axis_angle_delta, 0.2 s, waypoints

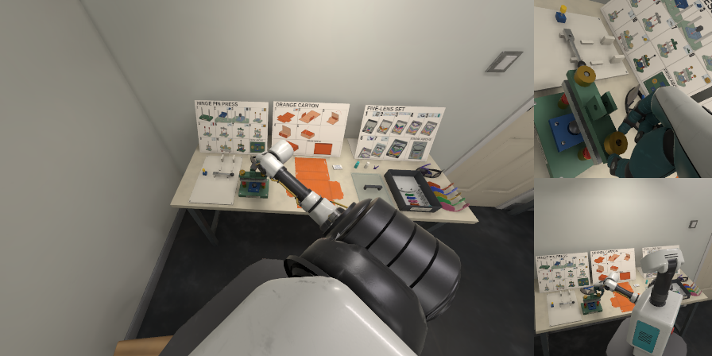R 469 -404 132, -1 -1 -100, 99 -14 -1, 14, tips 13 25 124, 15 66 124, 7 43 70, -9 40 62, -21 40 56. Base. Head -41 51. Camera 47 -56 763, 47 -41 -78, -66 -75 0

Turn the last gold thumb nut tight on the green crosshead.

position: 0.1 0.0 0.0; rotation: 0.09 -0.04 1.00 6.6; gripper: 1.6; thumb: 0.2 -0.2 0.1; index: 0.0 0.1 0.2; middle: 0.0 0.0 0.5; ring: -0.1 0.0 0.5; little: 0.0 -0.1 0.4
base: 0.0 0.0 0.0
